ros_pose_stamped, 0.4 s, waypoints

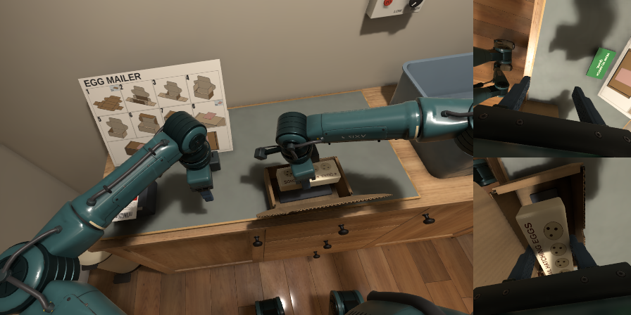R 454 16 126, 0 -24 -97, 100 4 -1, 55. L 443 267 173, 1 -1 -100, 100 5 1, 72. Base. Camera 163 174 718, 53 2 -85, -10 -99 -8
right_pose: {position: {x: 0.4544, y: 0.0161, z: 0.1259}, orientation: {x: 0.687, y: 0.716, z: -0.090, w: 0.084}}
right_gripper: {position: 0.0551}
left_pose: {position: {x: 0.4430, y: 0.2670, z: 0.1733}, orientation: {x: 0.689, y: 0.725, z: 0.000, w: 0.005}}
left_gripper: {position: 0.0724}
base: {forward: 0.0000, left: 0.0000, turn_left: 0.000}

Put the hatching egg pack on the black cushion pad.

right_pose: {position: {x: 0.4527, y: 0.0159, z: 0.0613}, orientation: {x: 0.686, y: 0.717, z: -0.090, w: 0.084}}
right_gripper: {position: 0.0533}
left_pose: {position: {x: 0.4432, y: 0.2671, z: 0.1732}, orientation: {x: 0.689, y: 0.725, z: 0.000, w: 0.005}}
base: {forward: 0.0000, left: 0.0001, turn_left: 0.000}
